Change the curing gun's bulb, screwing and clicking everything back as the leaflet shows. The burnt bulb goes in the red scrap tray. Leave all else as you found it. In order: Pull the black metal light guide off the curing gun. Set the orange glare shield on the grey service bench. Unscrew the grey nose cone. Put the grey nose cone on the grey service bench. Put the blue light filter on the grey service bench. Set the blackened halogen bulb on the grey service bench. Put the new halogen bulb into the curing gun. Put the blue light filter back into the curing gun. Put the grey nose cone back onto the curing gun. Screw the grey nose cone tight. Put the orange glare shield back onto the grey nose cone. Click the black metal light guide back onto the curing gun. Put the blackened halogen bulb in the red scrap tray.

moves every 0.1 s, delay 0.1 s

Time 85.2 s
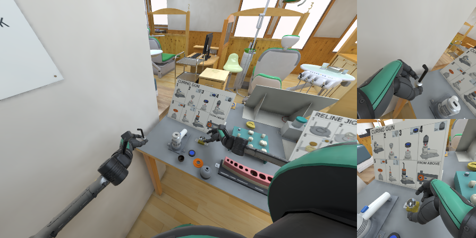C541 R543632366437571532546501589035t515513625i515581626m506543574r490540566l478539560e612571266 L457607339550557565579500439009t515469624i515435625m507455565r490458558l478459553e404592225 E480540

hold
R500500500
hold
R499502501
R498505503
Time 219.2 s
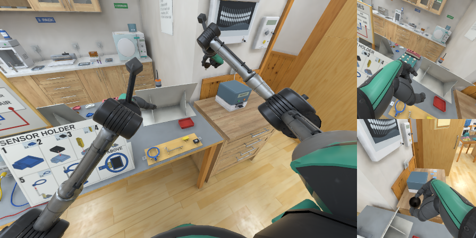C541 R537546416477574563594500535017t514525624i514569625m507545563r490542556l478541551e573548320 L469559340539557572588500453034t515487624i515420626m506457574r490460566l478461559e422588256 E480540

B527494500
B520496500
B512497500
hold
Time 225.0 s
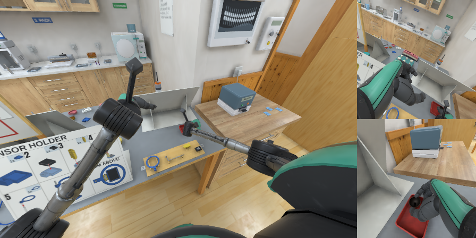C541 R518641400469574559589500546017t514525624i515569625m507545563r490542556l478541551e568583302 L469559341539557572588500453034t515487624i515420626m506457574r490460566l478461559e422588255 E480540

R500503500
R500503499
R500503499
R500499500
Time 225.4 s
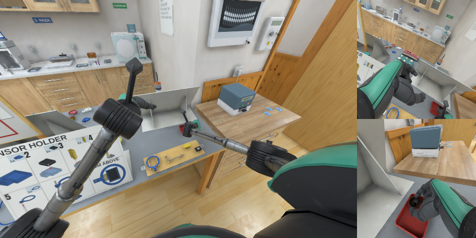C541 R518642400469574559589500546017t515525624i516569625m507545563r490542556l478541551e568583302 L469559341539557572588500453034t515487624i515420626m506457574r490460566l478461559e422588255 E480540

hold
hold
hold
R500500500
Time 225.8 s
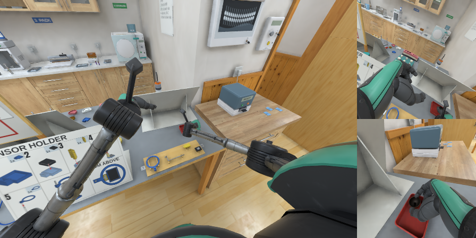C541 R518642400469574559589500546017t515525624i516569625m507545563r490542556l478541551e568583302 L469559341539557572588500453034t515487624i515420626m506457574r490460566l478461559e422588255 E480540

hold
Rt501509498i501492498
Rt500503500i500497500
Rt500499500i500501500
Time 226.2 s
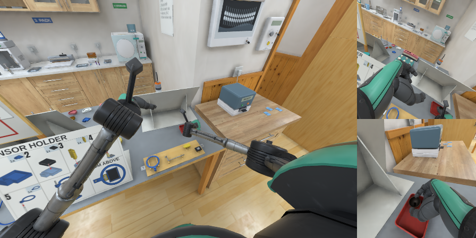C541 R518642400469574559589500546017t515525624i516569625m507545563r490542556l478541551e568583302 L469559341539557572588500453034t515487624i515420626m506457574r490460566l478461559e422588255 E480540

Rt500499500i500501500
Rt500498500i500502500
Rt500498500i500502500
Rt500496500i500504500
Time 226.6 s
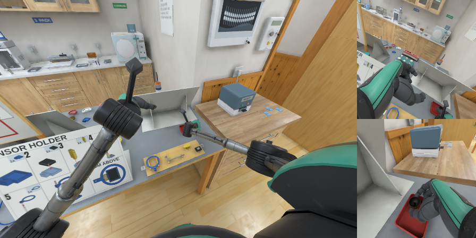C541 R518642400469574559589500546020t515523624i515571626m507545563r490542556l478541551e568583302 L469559341539557572588500453034t515487624i515420626m506457574r490460566l478461559e422588255 E480540

Rt500497500i500503500m500500501r500500501l500500501
Rm500499505r500500503
Rm500500506r500499504l501497503
R500499500t501498500i500502500m500499506l501498503
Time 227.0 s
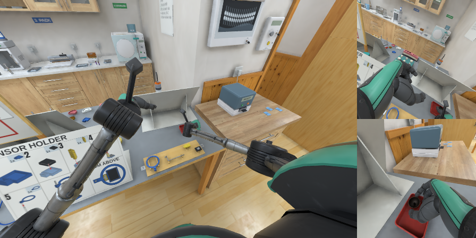C541 R518642400469574559589500546024t514520624i515574626m507544567r490542559l478541553e568583302 L469559341539557572588500453034t515487624i515420626m506457574r490460566l478461559e422588255 E480540

R500497500t501493500i500507500m500500505r500501503
R501494499t500493500m500499504r500501503l500500502
R502488498m500500503r500500503
R502482496m500500502l500500502
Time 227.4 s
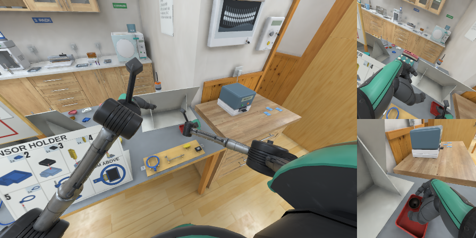C541 R519640400469574559589500546034t515513624i515580626m507543573r490542562l478539556e569582302 L469559341539557572588500453034t515487624i515420626m506457574r490460566l478461559e422588255 E480540

R504474491t500499500r500500502
R507467486r500500502l500500502
R510462480e529488496
R511460477r500499501l500500502e531485495
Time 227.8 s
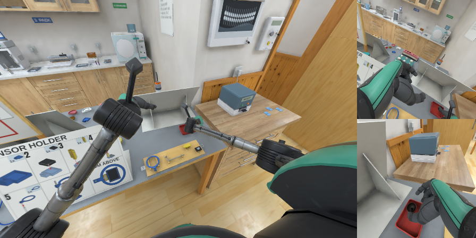C541 R521627394469574559589500546035t515512624i515581626m507543574r490542565l478539558e578579300 L469559341539557572588500453034t515487624i515420626m506457574r490460566l478461559e422588255 E480540

R512463476l501500502
R511468478
R508477483r500499501
R505485489
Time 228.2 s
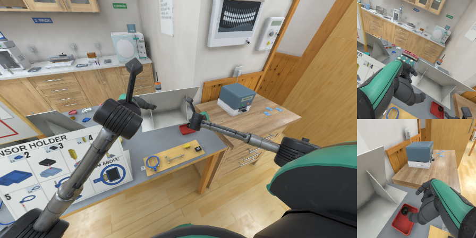C541 R526614386469574560589500546035t515512624i515581626m507543574r490541565l479539560e588574298 L469559341539557572588500453034t515487624i515420626m506457574r490460566l478461559e422588255 E480540

R503493495
hold
hold
hold
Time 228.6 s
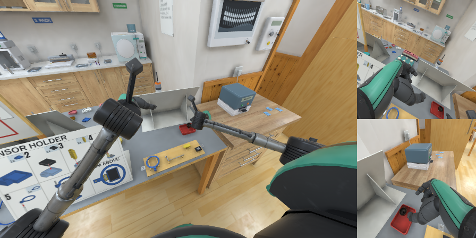C541 R526612384469574559589500546035t515512624i515581626m507543574r490540566l479539560e590574297 L469559341539557572588500453034t515487624i515420626m506457574r490460566l478461559e422588255 E480540

hold
hold
hold
hold
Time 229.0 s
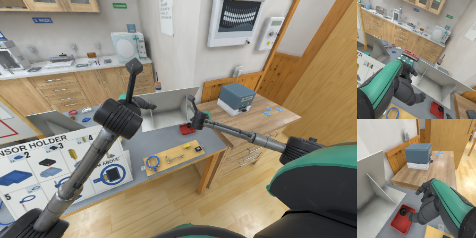C541 R526612385469574559589500546035t515512624i515581626m507543574r490540566l479539560e590574297 L469559341539557572588500453034t515487624i515420626m506457574r490460566l478461559e422588255 E480540

hold
hold
hold
hold
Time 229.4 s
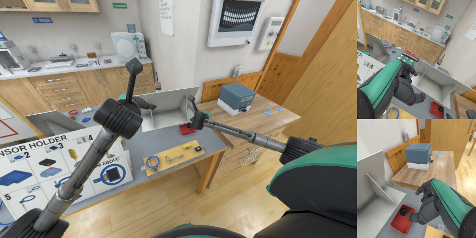C541 R526612385469574559589500546035t515512624i515581626m507543574r490540566l479539560e590574297 L469559341539557572588500453034t515487624i515420626m506457574r490460566l478461559e422588255 E480540

done
